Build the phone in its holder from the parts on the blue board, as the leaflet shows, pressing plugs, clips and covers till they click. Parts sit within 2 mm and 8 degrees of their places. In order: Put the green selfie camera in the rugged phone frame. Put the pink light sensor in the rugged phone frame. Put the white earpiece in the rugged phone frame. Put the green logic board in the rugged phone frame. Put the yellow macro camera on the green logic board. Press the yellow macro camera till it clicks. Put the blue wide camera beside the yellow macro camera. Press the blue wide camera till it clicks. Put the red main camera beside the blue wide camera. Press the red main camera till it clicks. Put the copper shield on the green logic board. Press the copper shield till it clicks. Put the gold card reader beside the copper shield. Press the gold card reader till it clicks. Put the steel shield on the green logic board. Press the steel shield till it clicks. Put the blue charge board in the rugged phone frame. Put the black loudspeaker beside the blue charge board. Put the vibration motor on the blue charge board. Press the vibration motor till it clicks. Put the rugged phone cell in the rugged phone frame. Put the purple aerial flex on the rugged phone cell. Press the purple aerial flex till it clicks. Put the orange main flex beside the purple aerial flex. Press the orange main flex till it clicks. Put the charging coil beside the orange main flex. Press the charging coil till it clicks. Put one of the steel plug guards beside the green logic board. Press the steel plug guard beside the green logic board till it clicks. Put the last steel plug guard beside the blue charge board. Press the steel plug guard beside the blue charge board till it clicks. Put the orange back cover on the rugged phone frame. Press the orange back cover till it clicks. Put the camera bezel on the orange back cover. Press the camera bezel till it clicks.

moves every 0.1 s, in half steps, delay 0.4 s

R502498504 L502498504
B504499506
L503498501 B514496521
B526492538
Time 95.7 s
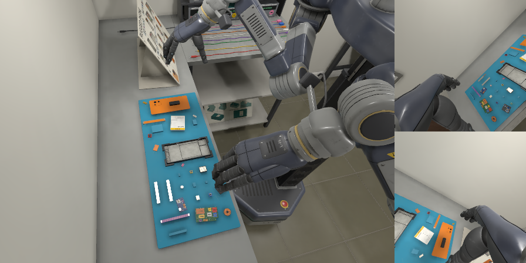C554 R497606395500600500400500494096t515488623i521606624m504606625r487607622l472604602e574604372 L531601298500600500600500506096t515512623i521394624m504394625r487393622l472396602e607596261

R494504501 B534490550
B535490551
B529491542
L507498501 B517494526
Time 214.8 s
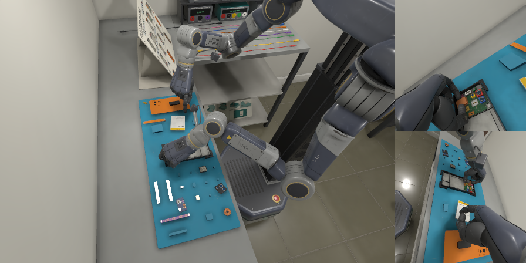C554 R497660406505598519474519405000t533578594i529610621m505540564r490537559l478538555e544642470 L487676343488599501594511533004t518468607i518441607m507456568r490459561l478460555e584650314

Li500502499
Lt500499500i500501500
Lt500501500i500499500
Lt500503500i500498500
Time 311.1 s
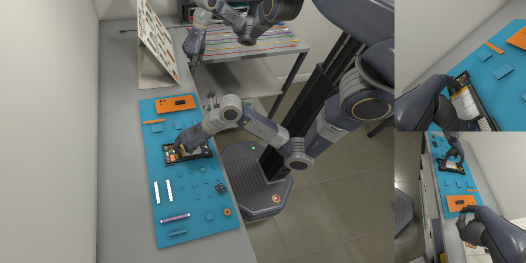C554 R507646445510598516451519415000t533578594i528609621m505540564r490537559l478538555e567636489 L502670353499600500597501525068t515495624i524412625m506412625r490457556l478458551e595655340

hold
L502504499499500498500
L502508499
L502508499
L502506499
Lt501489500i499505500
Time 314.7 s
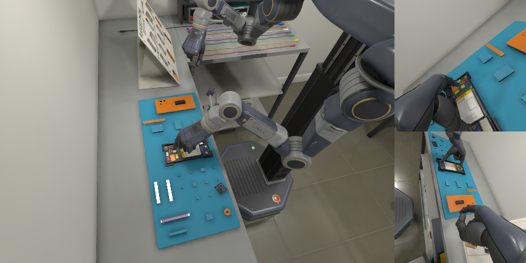C554 R507646445510598516451519415000t533578594i528609621m505540564r490537559l478538555e567636489 L502668353501600500597499526072t515512623i516395624m506456580r490460566l479461559e593655341

L499496489500506500500t500492501i500512502
L496492478500514500500t500489501
L492490464500522500500t500488501i500514500
L487492455501528502500t500489498i500512492
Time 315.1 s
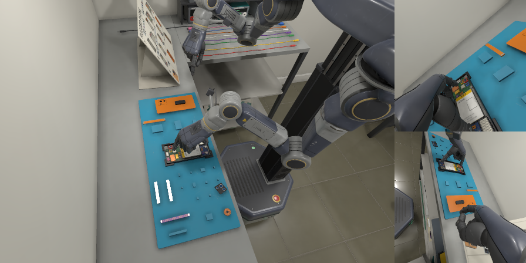C554 R507646445510598516451519415000t533578594i528609621m505540564r490537559l478538555e567636489 L502668353501600500597499526071t515512623i515394624m506457574r490460566l479461559e593655341

L484492448501534502500t500489491i500512486
L483494442500536500500t500487484i501511484
L482496440500538500500t500490484i501510489
L483498442501538502500t501489490i501510495
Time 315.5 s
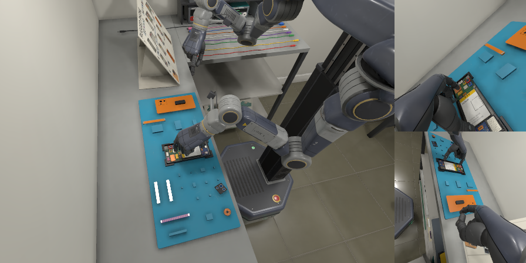C554 R507646445510598516451519415000t533578594i528609621m505540564r490537559l478538555e567636489 L500666348501600500599499513052t515500624i515409625m506457574r490460566l479461559e592655340

L483498442501538502500t501489496i501509499
L482500440498538501500t501490499i501512500
L482500440498538501500t501490499i501510500
L483502442500538500500i501505500
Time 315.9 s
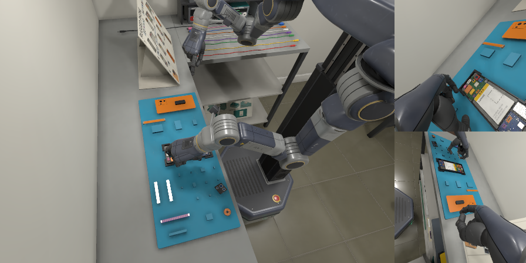C554 R507646445510598516451519415000t533578594i528609621m505540564r490537559l478538555e567636489 L496665335501600500599499486029t516485609i516425608m506457574r490460566l479461559e585654339

L483502442500538500500i501503500
L483504442500538500500t500500501
L483504442500538500500t500503499i501505498m500499499r500500499l500500499
L483506442498538501500t500498500i500501500m500499500r500500501l500500501e446464462
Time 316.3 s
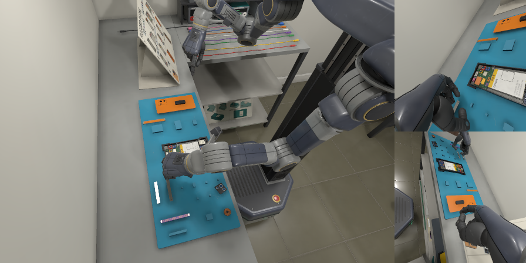C554 R507646445510598516451519415000t533578594i528609621m505540564r490537559l478538555e567636489 L492666322500600500591500458010t517473606i518437608m506457574r490460566l479461559e574650335

L481506442498538501500t500499500i499501500r500500501l500500501
R502500499 L481508442500538500500t501496499i500502499m500500499r500500499l500500499
L483510442500538500500t500498500i499500500m500500501r500500499l501500500
L484512443501538502500t500498499i500502499m501500500l500500499
